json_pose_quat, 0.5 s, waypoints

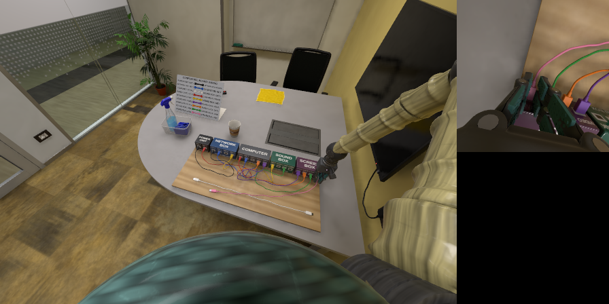R 567 -595 68, -1 -2 -100, 45 89 -2, 14. Camera 126 -12 888, 65 -10 -75, -15 -99 0
{"arm": {"position": [0.567, -0.595, 0.068], "rotation": [0.000, -0.233, -0.972, 0.011], "gripper": 0.014}}

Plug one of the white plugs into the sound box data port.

{"arm": {"position": [0.567, -0.595, 0.069], "rotation": [-0.005, -0.234, -0.972, 0.010], "gripper": 0.029}}
